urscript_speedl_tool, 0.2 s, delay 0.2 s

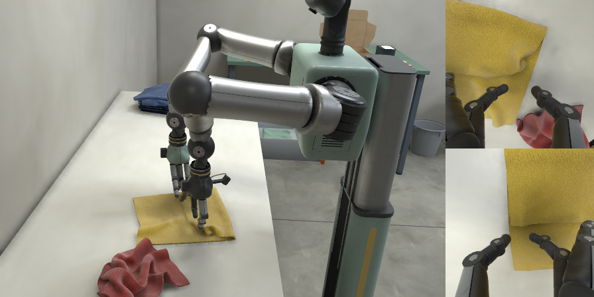R -121 761 1392, 0 100 0, 30 0 -95, 30, tips 0 -25 145, 23 100 132, 0 23 147, -23 102 130. L -39 754 1162, -1 100 0, 33 0 -94, 39, tips 0 29 145, 23 -102 129, 0 -27 147, -23 -102 129. Base. Camera 1625, 2 41 91, 100 -5 0

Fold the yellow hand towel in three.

speedl(in_tool([-0.125, -0.003, -0.005, -0.01, 0.01, -0.06]), a=5) # right
rq_move(179) # right
set_thumb([0.000, 0.000, 0.000]) # right
set_index([0.000, 0.000, 0.000]) # right
set_middle([0.000, 0.000, 0.000]) # right
set_ring([0.000, 0.005, -0.001]) # right
speedl(in_tool([-0.137, -0.026, -0.004, 0.00, 0.00, -0.06]), a=5) # left
rq_move(178) # left
set_thumb([0.000, 0.000, 0.000]) # left
set_index([0.000, 0.000, 0.000]) # left
set_middle([0.000, 0.000, 0.000]) # left
set_ring([0.000, 0.000, 0.000]) # left
set_base([0.000, 0.000, 0.00])
